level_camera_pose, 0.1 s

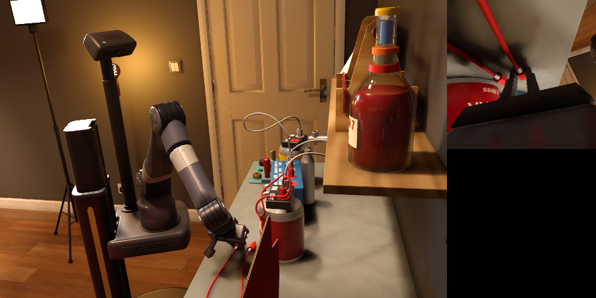R -11 716 1099, 26 79 55, -91 2 40, 20. Base. Camera 733, -3 34 94, 100 8 0
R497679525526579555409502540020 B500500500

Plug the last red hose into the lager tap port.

R497678524526579555409502540000
